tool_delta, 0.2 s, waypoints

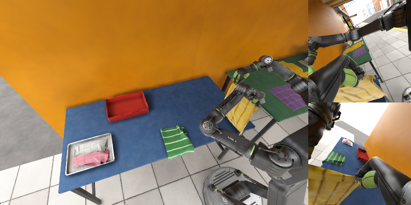R 597 717 830, -27 95 -18, -96 -27 -1, 0, tips 15 38 125, 20 51 126, 5 53 126, -13 47 121, -27 49 110. L 656 733 632, 31 95 -4, -87 27 -42, 0, tips 15 -41 123, 23 -52 126, 5 -50 124, -13 -47 122, -27 -49 110. Base. Camera 1909, -1 74 67, 100 2 0

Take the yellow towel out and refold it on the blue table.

R504514515502500500501t504534483i499482492m500491495r500501500l500500500 L497520503498500500500t504473487i496520491m500506497r500500500l499499500 B500500500
